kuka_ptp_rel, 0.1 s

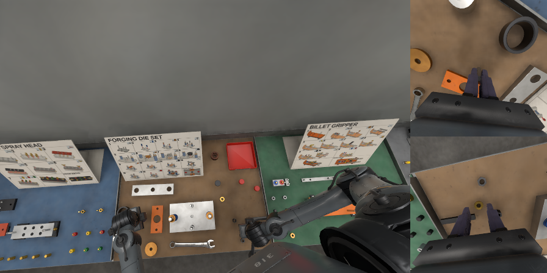R joints 1 42 -92 102 1 -60 115, 36 -153 42, 0 0 -100, 42 91 0, 38. L joints -15 1 3 86 -4 -71 -98, 311 265 38, 0 0 -100, 99 -17 0, 11. Torso joints 768. Base. Head -29 69. Camera 209 -27 995, 32 -17 -93, -48 -88 0

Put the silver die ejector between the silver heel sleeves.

L: PTP_REL {A1 -0.26, A2 -0.07, A3 -0.43, A4 1.32, A5 0.31, A6 -1.05, A7 0.38}
L: GRIP(0.0)
